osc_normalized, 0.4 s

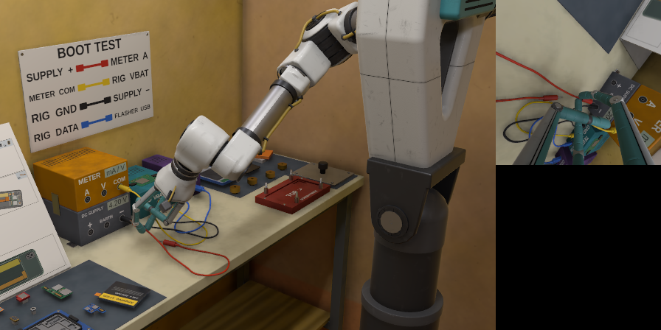R 605 -31 43, 57 2 -82, 82 1 57, 33, tips 0 53 154, 6 4 200, -6 4 199. Base. Camera -296 766 646, 57 -74 -36, -79 -62 1

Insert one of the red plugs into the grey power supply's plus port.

[0.126, 0.314, -0.021, -0.004, 0.152, 0.014, 0.49, 0.000, 0.000, 0.000, 0.000, 0.000, 0.000, 0.000, 0.000, 0.000, 0.000, 0.000, 0.000]
